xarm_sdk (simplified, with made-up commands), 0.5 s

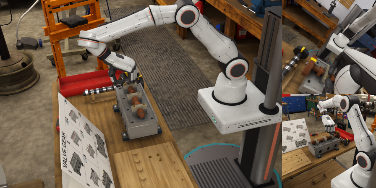R 562 -90 152, 0 0 -100, -100 9 0, 2, tips 24 49 155, 26 84 157, 9 62 105, -14 57 94, -30 56 85. Base. Camera 758 1172 958, -17 -81 -56, -97 24 -5
arm.set_servo_cartesian([561.9, -90.1, 152.4, -179.8, -0.2, -95.0])
arm.set_gripper_position(13)
arm.move_thumb(24.4, 49.4, 154.6)
arm.move_index(25.8, 83.9, 156.5)
arm.move_middle(9.0, 61.6, 105.0)
arm.move_ring(-14.0, 57.2, 93.5)
arm.move_little(-30.1, 55.6, 84.8)
base.move(0.0, 0.0, 0.0)

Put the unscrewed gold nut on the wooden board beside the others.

arm.set_servo_cartesian([563.6, -92.2, 152.3, -180.1, 0.2, -139.6])
arm.set_gripper_position(12)
arm.move_thumb(24.4, 49.5, 154.5)
arm.move_index(25.8, 83.6, 156.4)
arm.move_middle(8.9, 61.6, 105.1)
arm.move_ring(-14.0, 57.2, 92.9)
arm.move_little(-29.7, 55.6, 84.9)
